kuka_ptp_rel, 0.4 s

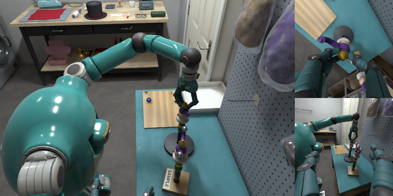R joints 15 46 62 127 -43 89 -120, 267 -306 410, 32 95 -7, 94 -31 13, 126, tips 0 -75 146, 12 74 147, -12 74 147. L joints 115 51 -75 83 -74 97 12, 522 112 304, 0 -1 -100, 70 -72 1, 18, tips 0 18 145, 12 -17 146, -12 -17 146. Torso joints 456. Base. Camera 323 -564 934, 4 76 -65, 100 -6 -1

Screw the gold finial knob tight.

R: PTP_REL {A1 0.02, A2 0.01, A3 -0.07, A4 -0.04, A5 -0.05, A6 -0.01, A7 -0.02}
L: PTP_REL {A1 -2.62, A2 -0.77, A3 4.31, A4 -0.22, A5 -2.38, A6 2.64, A7 -46.04}
L: GRIP(3.6)
